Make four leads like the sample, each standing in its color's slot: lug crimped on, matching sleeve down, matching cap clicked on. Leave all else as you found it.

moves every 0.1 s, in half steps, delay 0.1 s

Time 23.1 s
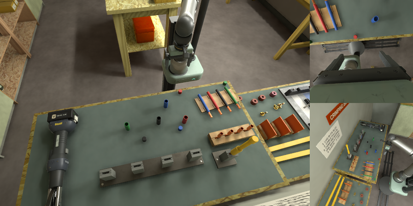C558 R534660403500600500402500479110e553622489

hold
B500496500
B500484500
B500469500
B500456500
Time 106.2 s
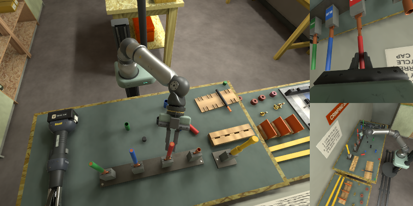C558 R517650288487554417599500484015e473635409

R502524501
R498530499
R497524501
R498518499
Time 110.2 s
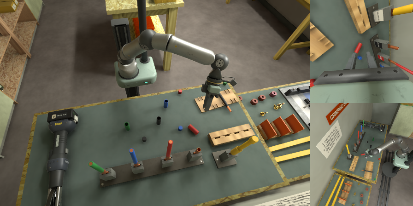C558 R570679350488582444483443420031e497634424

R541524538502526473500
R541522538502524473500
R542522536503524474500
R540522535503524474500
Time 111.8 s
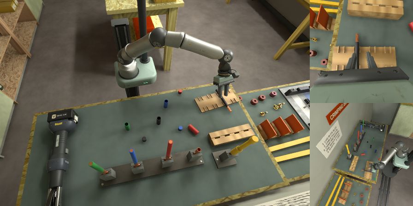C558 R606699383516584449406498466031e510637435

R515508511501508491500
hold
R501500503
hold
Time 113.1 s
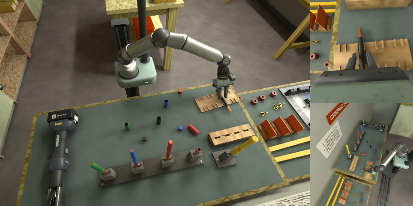C558 R608707383517584448405500469031e512639435

hold
hold
R501500498500500500469
hold
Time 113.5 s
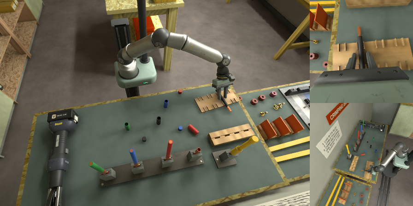C558 R608708383517584448405500469021e512639435

hold
hold
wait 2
R498474499
R497448498501502498500
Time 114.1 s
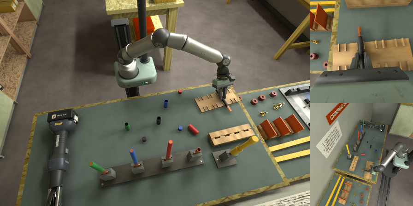C558 R608706383517584448405500469015e512638435

R491432488505510491500
R485432475507516483500
R480448467509522480500
R476466465511526477500e471486483
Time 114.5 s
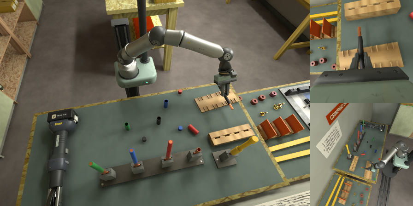C558 R604692379520585451403512481015e507635435

R477480464511526477500e469486482
R477482461510526476500
R477480464510526476500
R477480461511526477500
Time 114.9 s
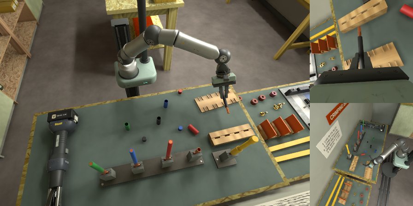C558 R599688370526584453405531503015e500632432

R477476461511526477500
R477474464511526477500
R476472463511526477500
R477470461511526474500
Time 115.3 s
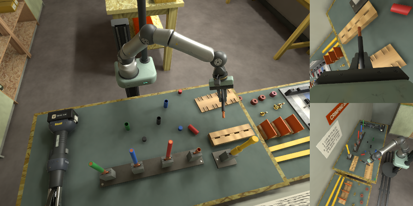C558 R594681360533583455417548528015e495629429

R476470463511526474500
R476470463511526477500
R477468461511526477500
R477468461511526477500
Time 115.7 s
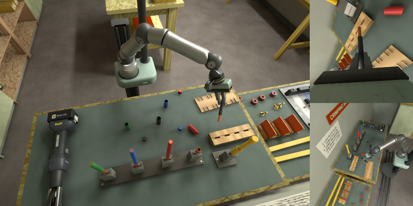C558 R588674352539580455435559548015e490627428

R475470460511526477500
R477472461510526476500
R477472461510526476500
R476472463511526477500
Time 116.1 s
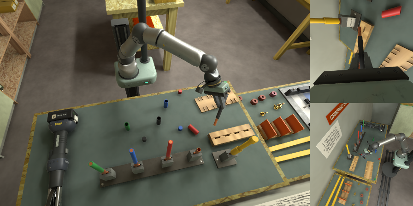C558 R583668343545576453458564565015e486626427

R477474461511526477500
R475474460511526477500
R475474460510526476500
R475474460510526476500
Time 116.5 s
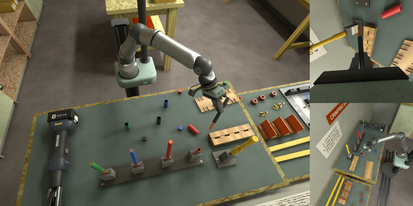C558 R577662334549572450485563576015e483626425

R476474463511526477500
R477472461511526477500
R475472460511528477500
R475474460510528476500
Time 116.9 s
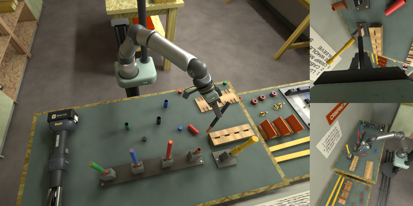C558 R572656325551567446513556582015e482627423

R475472460510526476500
R475470460512526475500
R475470460512526475500
R475472460510526476500
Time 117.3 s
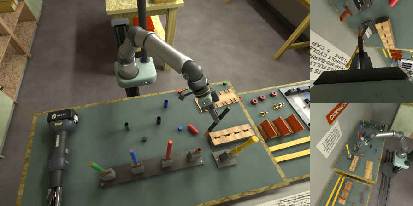C558 R566650316552563442539543581015e481628421

R474472462510526476500
R472474461511526477500
R473476459511526477500
R473480459511526477500
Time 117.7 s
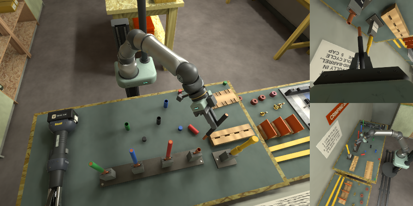C558 R560644307551559437562527574015e481630417

R473482459510526476500
R471488458510528476500
R471494458510526478500
R471498462509524480500
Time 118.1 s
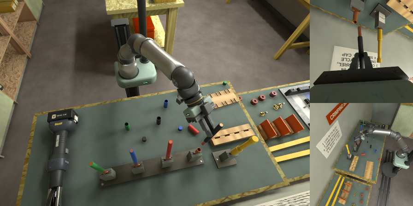C558 R554642298547556432579508561015e482634413

R476502470507518483500
R484502479504512489500
R493502489503508495500
R498500496
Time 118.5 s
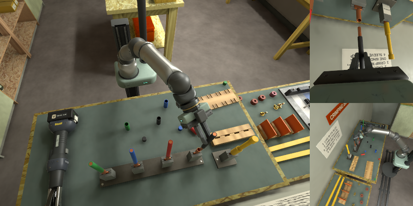C558 R551643293545555430584500554015e483636411

hold
hold
hold
hold
R499500506501500498500
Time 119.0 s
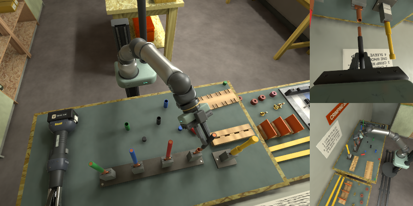C558 R551643293545555430584500554015e483636411

R496504511
R497510510
R500516504
R500518500
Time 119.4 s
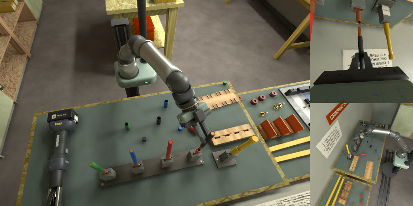C558 R550644295546555430584500554015e482633414

R499520502
R500520500e504496509
R500520500e507498508
Re502498504
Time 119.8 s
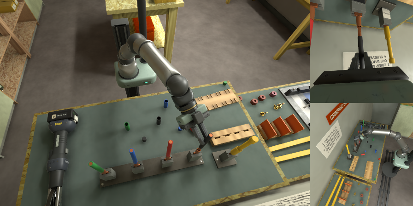C558 R550649295546555430584500554015e482632415

hold
R500500500
hold
hold
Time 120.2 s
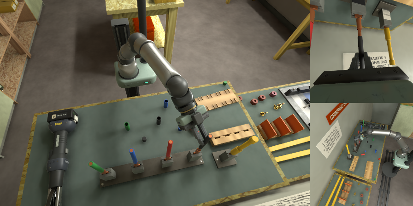C558 R550650295546555430584500554015e482632416

hold
R502512501
R502524501e507496508
R500528500e510496511
